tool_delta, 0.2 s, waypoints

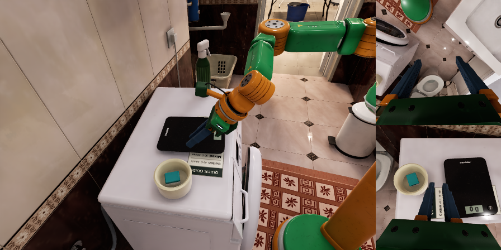R -23 406 398, -60 78 18, 30 1 95, 18. L 348 214 -19, 0 100 0, 43 0 -90, 80. Camera 513, -6 66 75, 100 9 0

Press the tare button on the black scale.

R491526498488500513483 L500500500500500500500
